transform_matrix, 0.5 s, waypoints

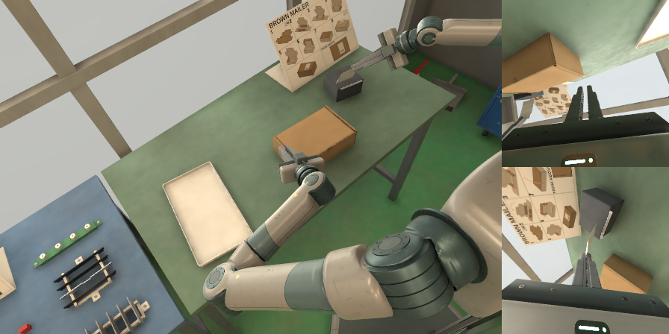R 737 -277 1041, 59 51 -63, -76 9 -64, 0. L 602 131 1001, 89 -17 -42, 25 96 13, 10. Base. Camera 21 477 1869, 55 -21 -81, -51 -85 -13
right matrix: 0.266 -0.762 0.590 0.737 -0.858 0.092 0.505 -0.277 -0.439 -0.641 -0.629 1.041; gripper: 0.000
left matrix: -0.382 0.246 0.891 0.602 0.220 0.960 -0.171 0.131 -0.898 0.130 -0.421 1.001; gripper: 0.010
base: 0.000 0.000 0.000

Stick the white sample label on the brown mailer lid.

right matrix: 0.349 -0.767 0.538 0.683 -0.827 0.017 0.562 -0.153 -0.440 -0.641 -0.629 1.051
left matrix: -0.349 0.829 0.436 0.646 0.754 0.525 -0.394 0.089 -0.556 0.191 -0.809 1.002; gripper: 0.013
